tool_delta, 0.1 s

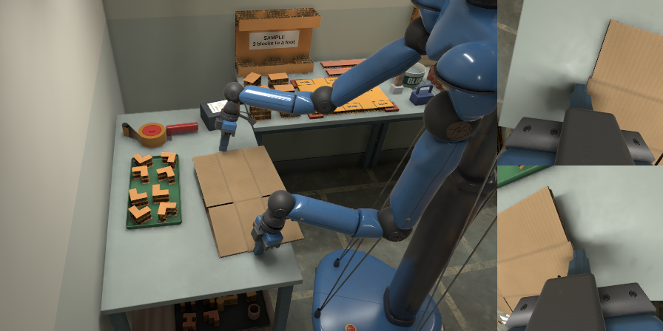R -68 981 1213, -18 96 -22, -15 20 97, 0. L 62 1033 775, -23 97 2, -38 -11 92, 0. Base. Camera 1048, 2 66 75, 100 -3 0

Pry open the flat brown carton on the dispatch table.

R505480474501499500500 L500501500499500500501 B500500500
